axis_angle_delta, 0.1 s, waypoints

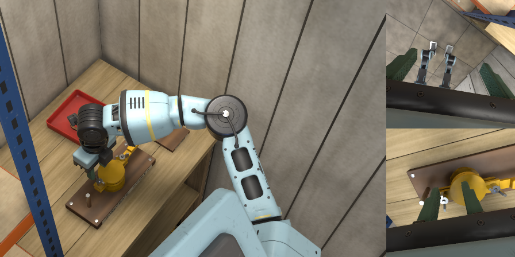R 540 -458 944, 1 0 -100, -37 -93 0, 38. L 431 -39 1074, 0 0 -100, 0 -100 0, 110. Base. Camera 238 244 2231, 5 -57 -82, -97 -21 8

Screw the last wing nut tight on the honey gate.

right position: -1.8 -1.5 0.0; rotation: -0.42 -0.68 -0.60 0.3; gripper: 3.7
left position: -0.1 0.0 0.0
base: 0.0 0.0 0.0
